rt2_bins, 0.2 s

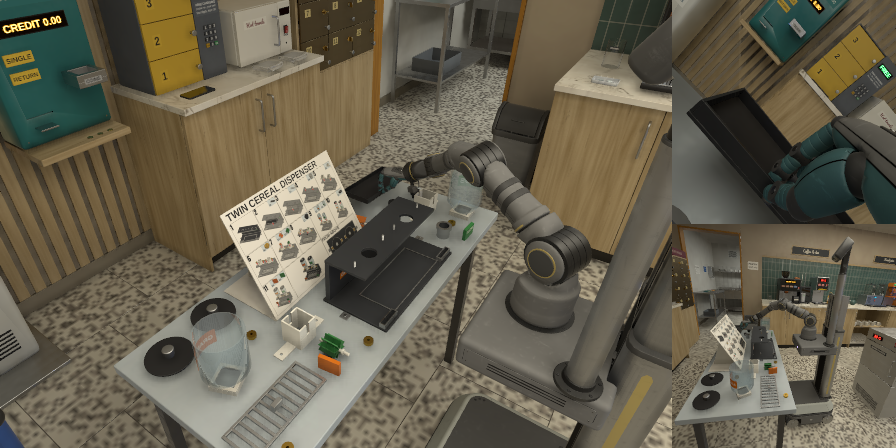R 644 -277 81, 37 0 -93, 93 1 37, 0, tips 13 36 104, 18 44 106, 1 45 105. Base. Camera -25 901 887, 48 -66 -57, -81 -58 -1

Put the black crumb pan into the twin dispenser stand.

0 114 128 158 128 128 128 255 128 128 128 128 128 128 128 128 128 128 128 128
